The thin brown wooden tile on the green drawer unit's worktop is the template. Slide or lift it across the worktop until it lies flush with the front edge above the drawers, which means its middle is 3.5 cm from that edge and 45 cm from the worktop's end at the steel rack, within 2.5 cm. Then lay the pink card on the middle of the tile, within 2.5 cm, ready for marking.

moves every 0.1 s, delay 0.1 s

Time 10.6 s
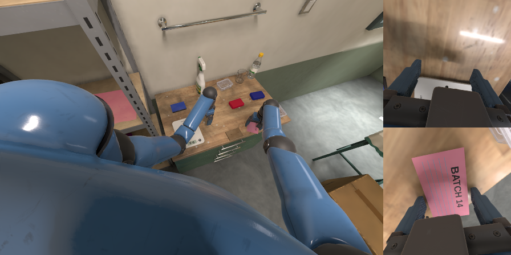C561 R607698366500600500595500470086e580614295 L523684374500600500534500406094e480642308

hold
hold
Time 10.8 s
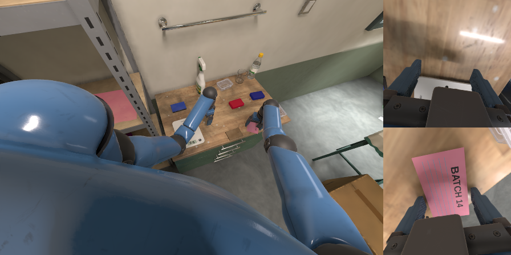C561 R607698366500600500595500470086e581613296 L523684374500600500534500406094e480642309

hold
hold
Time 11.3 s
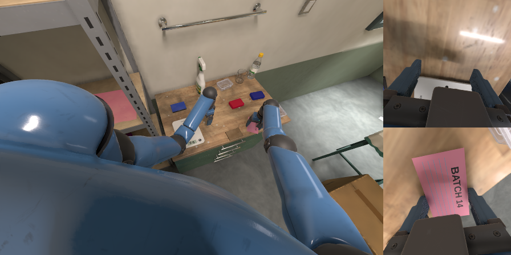C561 R607698366500600500595500470076e581613296 L523684374500600500534500406094e480642308

R493494496500504500500
R486486494500507500500
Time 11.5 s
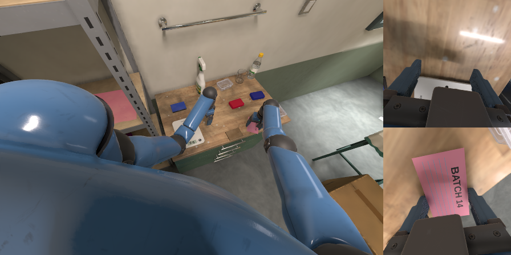C561 R607698366500600500595500469076e580613295 L523684374500600500535500406094e480642308

R477483490500513500500
R465484485500522500500
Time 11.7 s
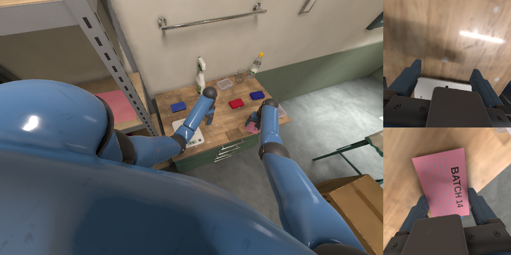C561 R603694364500600500593500463076e577620290 L522684373500600500534500406094e480642308

R456488481500530500500
R454493481500533500500
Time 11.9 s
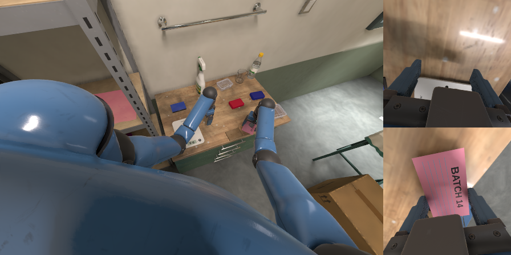C561 R595691360500600501584500445076e573627285 L522684374500600500534500406094e480642308

R455498482499533500500 L500500500
R454501482499532501500
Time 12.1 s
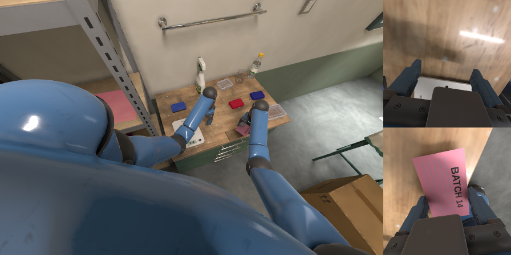C561 R585690356501600501567500426076e568634280 L523684374500600500534500406094e480642308

R458504483500528501500
R467508486500521500500
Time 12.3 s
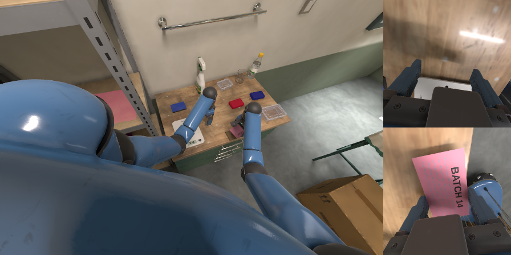C561 R575690352500600500548500412076e563638275 L523684374500600500534500406094e480642308

R479508491500512500500
R491504496
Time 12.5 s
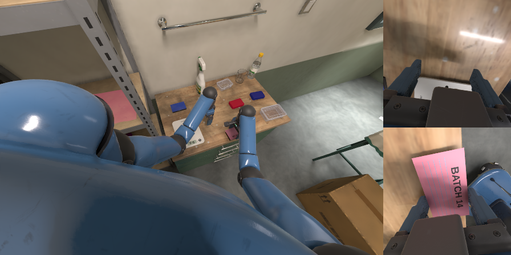C561 R569692350501600500536500407076e559640271 L523684374500600500534500406094e480642308

R498501499500501501500
hold
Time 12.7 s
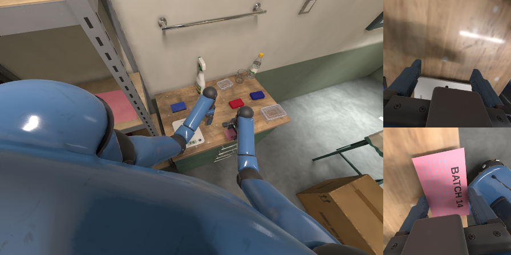C561 R568693349500600500534500406076e559641270 L523684374500600500534500406094e480642308

hold
R500504500
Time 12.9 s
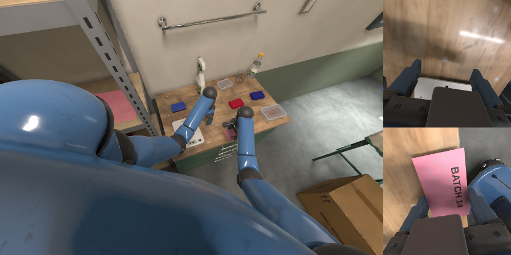C561 R567693349500600500534500406076e558641270 L523684374500600500534500406094e480642308

R500507500
R500507500
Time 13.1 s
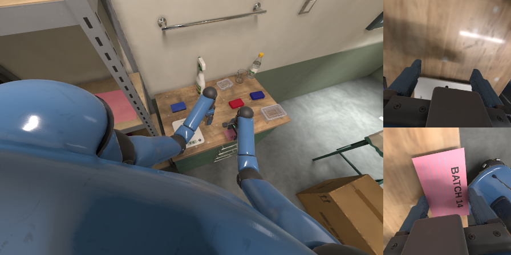C561 R567694349500600500534500406076e559641270 L523684374500600500534500406094e480642308

R500505500
R500503500
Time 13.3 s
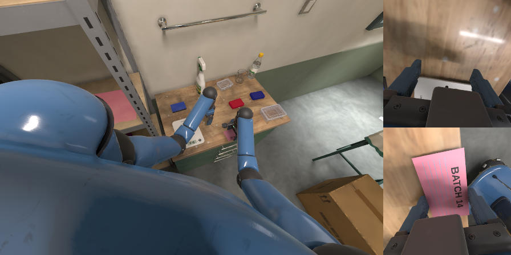C561 R567696349500600500534500406076e559641270 L523684374500600500534500406094e480642308

hold
hold
R500501500500500500514
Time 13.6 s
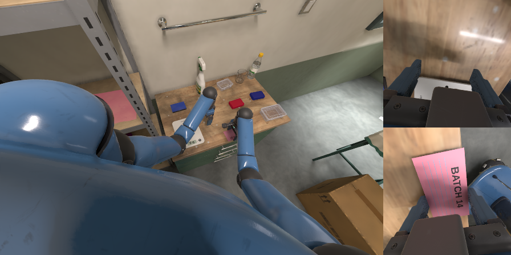C561 R567696349500600500534500406076e559641270 L523684374500600500534500406094e480642308

hold
hold
hold
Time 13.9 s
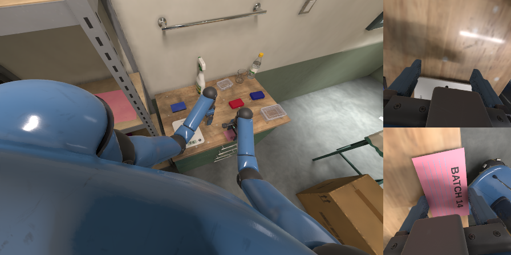C561 R567696349500600500534500406076e559641270 L523684374500600500534500406094e480642308

hold
hold
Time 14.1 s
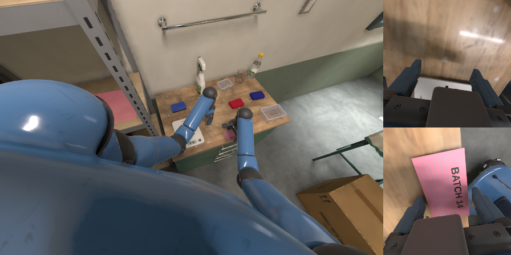C561 R567696349500600500534500406090e559641270 L523684374500600500534500406094e480642308

R502490499500500500504
R505475498
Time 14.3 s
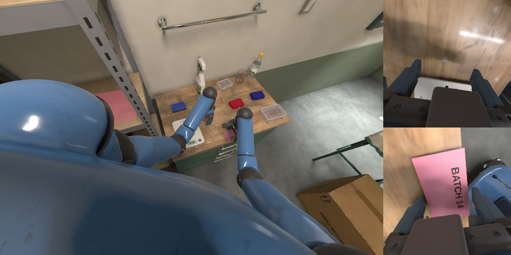C561 R567696349500600500534500406090e559641270 L523684374500600500534500406094e480642308

R513463497
R525459495
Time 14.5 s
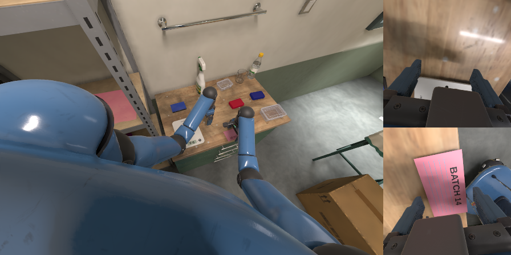C561 R568691349500600500534500406094e559641270 L523684374500600500534500406094e480642308

R531464494
R530475494
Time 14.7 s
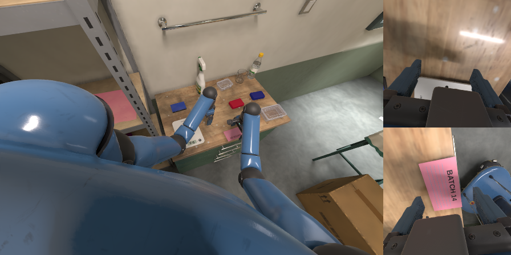C561 R574682348500600500534501406094e561640271 L523684374500600500534500406094e480642308

R521486495
R509494498
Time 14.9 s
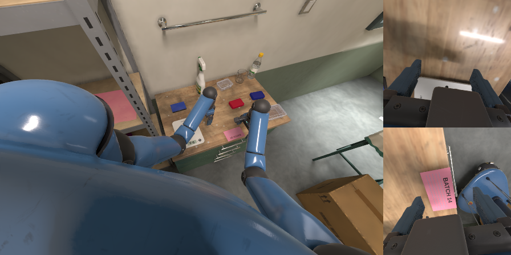C561 R580676347499600500534501406094e564640271 L523684374500600500534500406094e480642308

hold
hold
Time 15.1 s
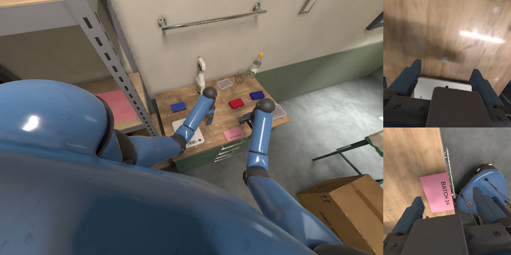C561 R583675346499600500534500406094e565639272 L522684374500600500534500406094e480642308

hold
hold
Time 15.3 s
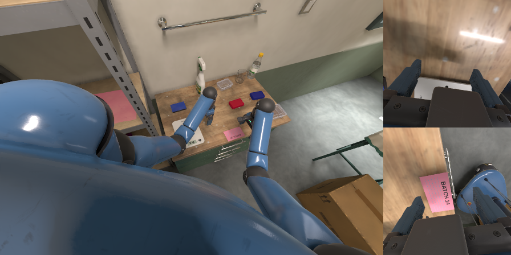C561 R583675346500600500534500406094e565639272 L523684374500600500534500406094e480642308

hold
hold
